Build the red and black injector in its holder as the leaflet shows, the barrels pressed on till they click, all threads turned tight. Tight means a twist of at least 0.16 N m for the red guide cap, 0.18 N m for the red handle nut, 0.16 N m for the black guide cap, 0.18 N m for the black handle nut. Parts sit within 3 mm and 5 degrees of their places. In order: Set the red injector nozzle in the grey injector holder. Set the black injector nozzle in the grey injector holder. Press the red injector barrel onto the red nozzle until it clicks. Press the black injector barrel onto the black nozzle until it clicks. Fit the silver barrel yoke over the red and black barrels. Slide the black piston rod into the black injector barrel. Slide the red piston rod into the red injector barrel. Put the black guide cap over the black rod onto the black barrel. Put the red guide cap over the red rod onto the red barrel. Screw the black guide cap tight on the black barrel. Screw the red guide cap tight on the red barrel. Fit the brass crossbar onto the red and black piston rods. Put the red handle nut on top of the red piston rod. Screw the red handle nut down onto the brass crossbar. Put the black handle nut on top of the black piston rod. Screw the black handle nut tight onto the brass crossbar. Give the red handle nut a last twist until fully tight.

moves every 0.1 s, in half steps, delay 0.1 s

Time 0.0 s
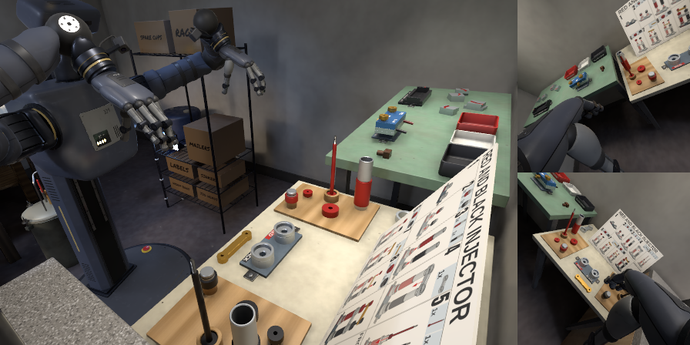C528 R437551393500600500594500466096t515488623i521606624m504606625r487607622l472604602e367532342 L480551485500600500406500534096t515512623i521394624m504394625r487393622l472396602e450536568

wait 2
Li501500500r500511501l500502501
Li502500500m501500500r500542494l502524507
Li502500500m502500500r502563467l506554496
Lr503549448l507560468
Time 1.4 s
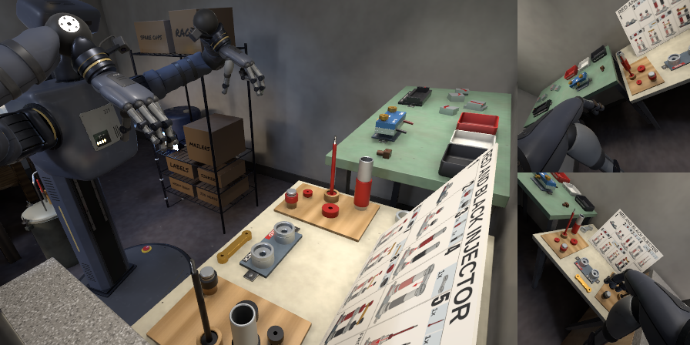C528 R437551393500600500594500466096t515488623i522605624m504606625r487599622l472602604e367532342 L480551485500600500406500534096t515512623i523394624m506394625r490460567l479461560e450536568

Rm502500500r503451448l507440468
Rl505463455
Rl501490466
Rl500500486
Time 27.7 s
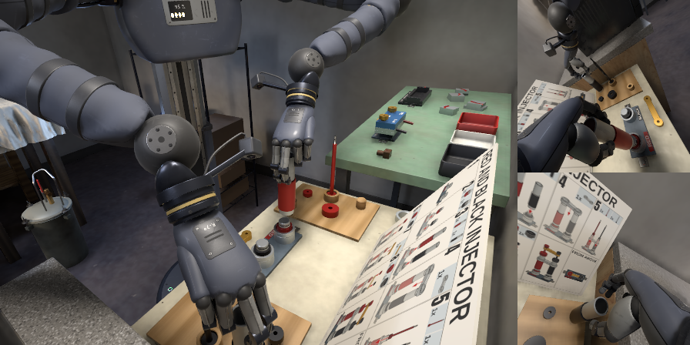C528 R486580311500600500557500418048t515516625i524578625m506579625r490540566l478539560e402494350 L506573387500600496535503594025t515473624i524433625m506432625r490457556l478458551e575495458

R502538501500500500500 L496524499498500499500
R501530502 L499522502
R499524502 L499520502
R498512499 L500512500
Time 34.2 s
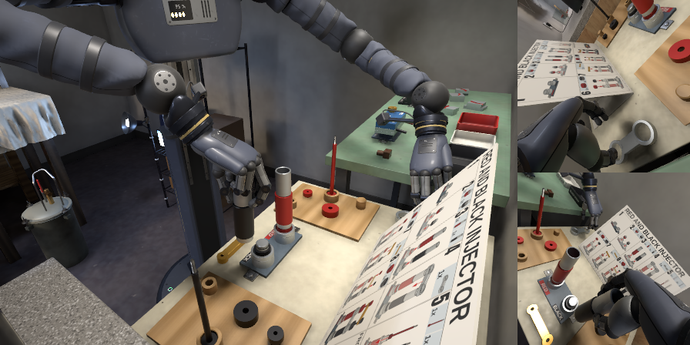C528 R485570363500600500598500482025t515528624i523568625m506568625r490543556l478542551e392483349 L586595391527596488555496584048t515485624i524421625m506421625r490459566l478461559e567525488

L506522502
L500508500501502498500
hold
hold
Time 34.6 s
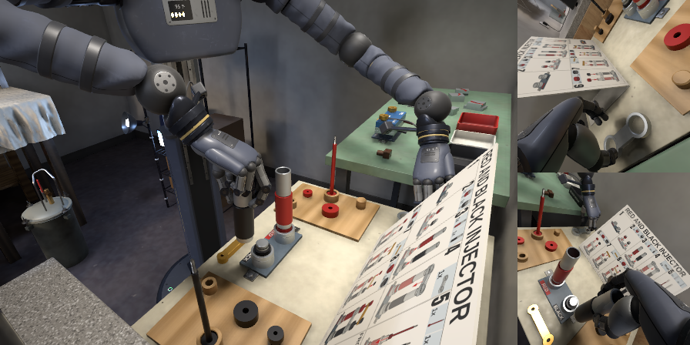C528 R485570363499600500598501482025t515528624i523568625m506568625r490543556l478542551e392483349 L587599391528595487556495583048t515485624i524421625m506421625r490459566l478461559e565527486

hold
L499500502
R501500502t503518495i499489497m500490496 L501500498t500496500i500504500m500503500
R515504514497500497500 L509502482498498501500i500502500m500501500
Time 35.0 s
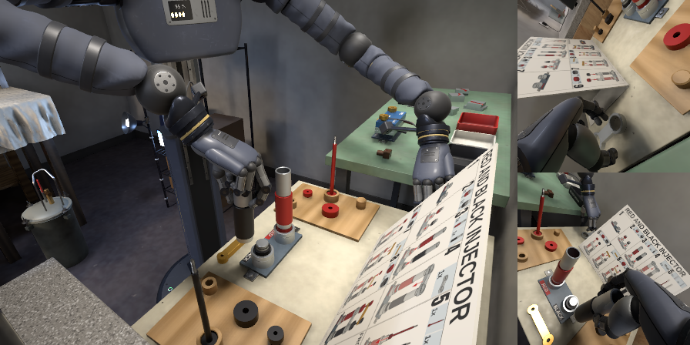C528 R485570363499600500598501482025t515528624i523568625m506568625r490543556l478542551e392483349 L587600391528595487556495583048t515485624i524421625m506421625r490459566l478461559e565527486

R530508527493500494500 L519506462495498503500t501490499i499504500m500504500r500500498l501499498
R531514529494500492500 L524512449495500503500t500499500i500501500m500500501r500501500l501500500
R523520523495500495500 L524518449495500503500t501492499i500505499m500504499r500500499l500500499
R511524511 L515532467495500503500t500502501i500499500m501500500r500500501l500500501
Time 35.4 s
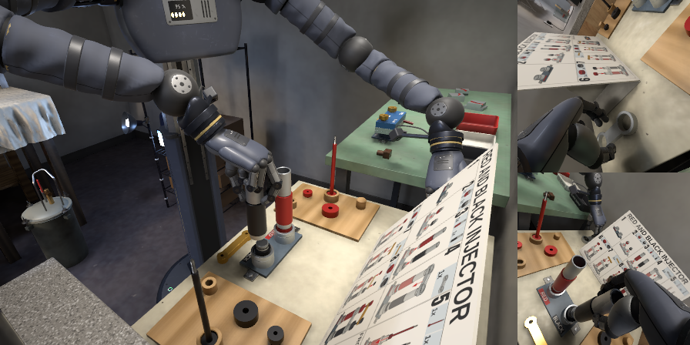C528 R490573368504600496598496482025t515527624i524568625m506568625r490543556l478542551e395490349 L592602382526595484555499583038t515478624i524425625m506424625r490460565l479461559e563529477

R503524503 L506544487t500503501i500500501m500501501
R499522502501500498500 L501542498i500499501m500500501
R499520502 L498532501
L500518500
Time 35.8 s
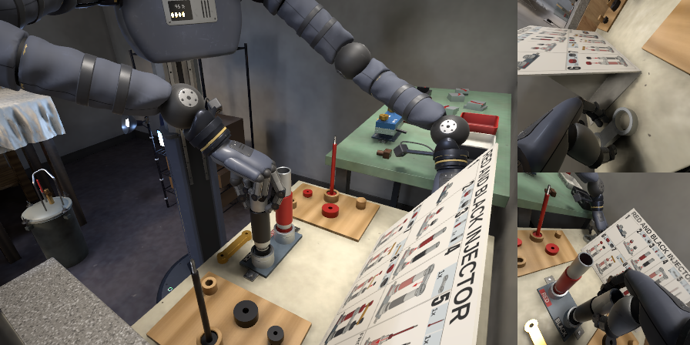C528 R491578369504600496598495482025t515527624i524568625m506568625r490543556l478542551e397495350 L593610379525595483555500583039t515480624i524426626m506426626r490460566l479461559e558531466

R498504499
hold
hold
R500512500t502522493i498488497m500489496
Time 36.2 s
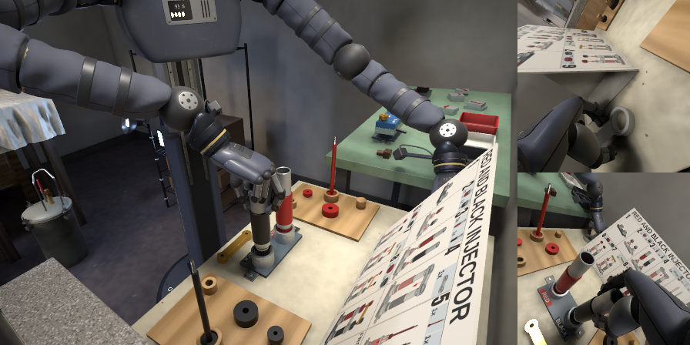C528 R491579369505600496598495482025t515527624i524568625m506568625r490543556l478542551e397496350 L593611379525595482555501583039t515480625i524426626m506426626r490460566l479461559e557532465

R500522500t502524492i498486496m499488495
R498528499t502525492 L500502500
R496534501t503525492
R496538499t504526491i499487497
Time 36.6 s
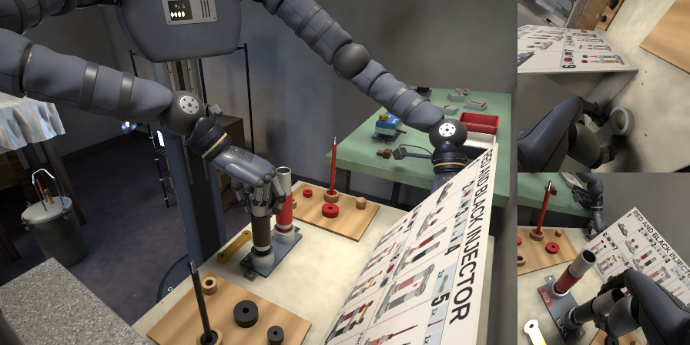C528 R492580369505600496598494482025t514528624i523568625m505568625r490543556l478542551e397498351 L593611379525595483555501583040t515480625i524426626m506426626r490460566l479461559e557532465

R496540499e507516504
Re507516504
R496540499t504522493i498489497m501490496
Rt503516496i498492498m501492498r499500501
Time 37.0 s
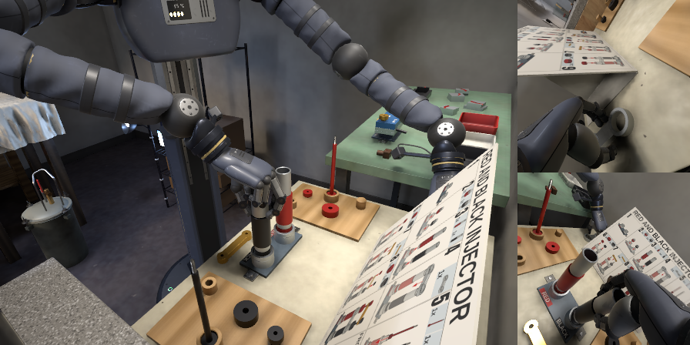C528 R492581369506600495598493482025t513528623i524568625m505568624r490543556l478542551e398498351 L592611380526595482555500583040t515480625i524426626m506426626r490460566l479461559e557532465

Rt503511498i499495499m501495499r499499502l500499501
Rt502505500i500498500m501498500r500499503l500499502 L503500497t500495500i500505500m500505500
Rr500499503l501499503 L505482497t500494500i500506500
Rr500499503l501499503 L505464497i500506500m500506500
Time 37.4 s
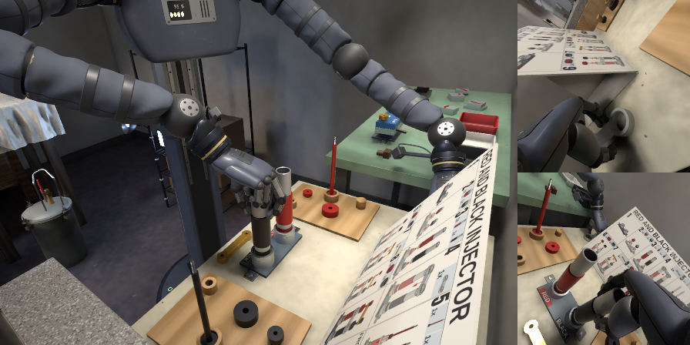C528 R492581369506600495598493482026t513527623i524568625m506568625r490542558l478541552e398498351 L592611379526595482555501583037t515479625i524427626m506427626r490460566l479461559e557532465

L503448497501492502500t500495500i500506500m500506500
L496444499503482505500t500496500i500505500m500505500
Ri499495499m500496499r500500501l500500501 L490464506503462511500t500498499i500502499m500501499
Rt502510498i499494499m500495499 L482488512504444516500t500491498i499505499m500505498r500500499l500500499
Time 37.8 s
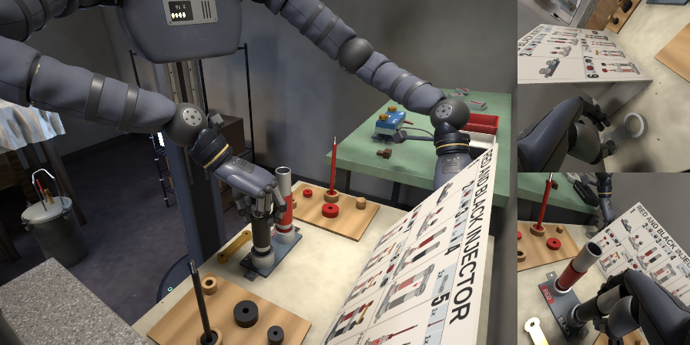C528 R492585368505600496598495482031t513524624i524571626m506569625r490541561l479540555e398500351 L592601380525596485550500587023t515473625i524435626m506435626r490460566l479461559e562529473

Rt503512498i499494499 L478504513504436518500t500497499i500502499m500502499r499500500l500501500
R498506501t503513497i499493498m500495498l501500499 L481508509501434519500t501491498i499505499m500505499r500500498l500500499
L482510512501434519500t501486496i499507498m500507498r500500497l501500497
Rt502514497i499491498m500493498r500500499 L484510514499434518500t501486495i499507498m500507497
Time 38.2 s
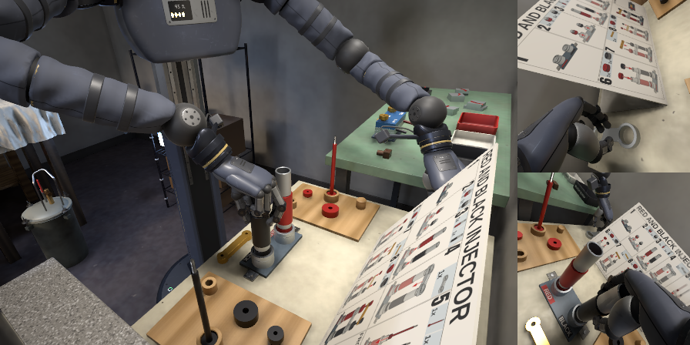C528 R491585369505600496598494482030t513525624i524571625m506569625r490541561l479540555e398500351 L588600383515599499500501600009t516464622i523440624m506439624r490460565l478461558e562531481

Rt502515496 L486508515497436518500t499509503i501495502m500495502r500500502l500500502
Rt502516496i499490498m499492498r500500498l500501499 L484508514496440515500r500500502l500500502
Rt503517496 L489508511497452512500r500500502
R499506502t503518495i498489497m500491497 L492506506498468508500r500500501l500500501
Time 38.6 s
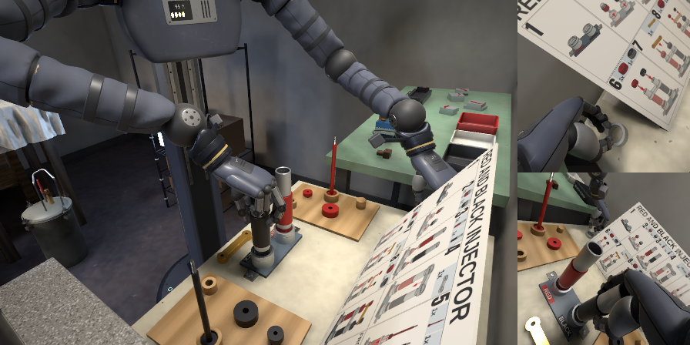C528 R491585369505600496598495482030t513525624i524571625m506569625r490541560l479540554e398500351 L583602386503600500455501590015t515468624i523438626m506437625r490460565l479461559e555538484

Rt503519495m500490497r500501499l500500499 L497502503499484504500i500499500
Rt503520495i498488498 L499502502
Rt503522494i499488497r500501499
Rt503523493i499487497m500489496r500500499l500501499 L500500500500500500500
L500504500
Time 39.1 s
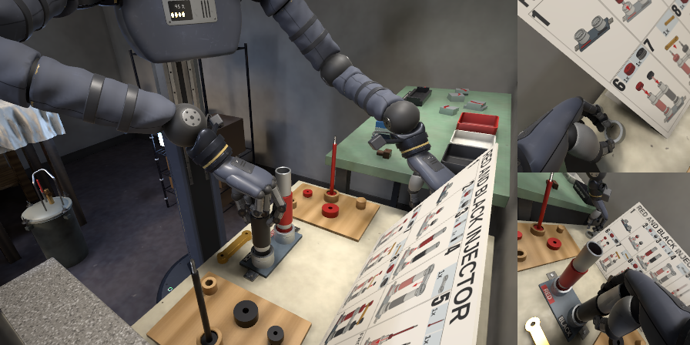C528 R492585369505600496598495482029t513525624i524570625m506569625r490542559l478541553e398501351 L583602387500600500446500584019t515470625i524436626m506436625r490460566l478461559e552540485

Rt504525493i498486497m500488496r500500499 L498516501
Rt504526492r500501499l501500499 L495528503
Rt504527491i498485496m499487495 L497532503
L499530502
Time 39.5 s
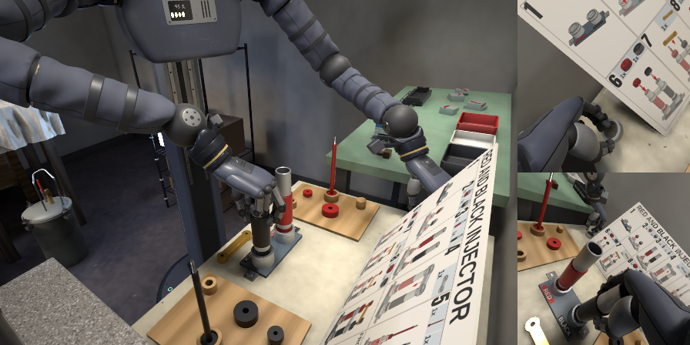C528 R492585369505600496598495482029t513525624i524570626m506569625r490542558l478541552e398501351 L582606387500600500446500584019t515470625i524436626m506436625r490460566l478461559e551541485

L499526502
Rt504528491r500500499l500500499 L500522500
hold
L499506502
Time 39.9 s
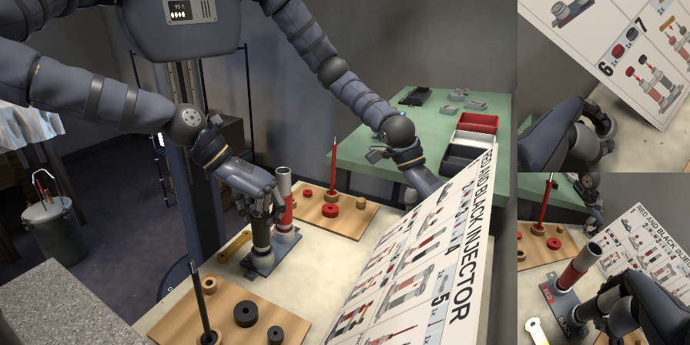C528 R492585369505600496598495482029t513526624i524570626m506568625r490543557l479541552e398501351 L582611387500600500446500584018t515470625i524436626m506437625r490460566l478461559e549542483

hold
L500506500
Rt503521494i498488497m500490497 L500508500t500494500i500505500m500503501
R499496502t501507498i499496499m500496499 L499510502501502502500i500506500m500504501
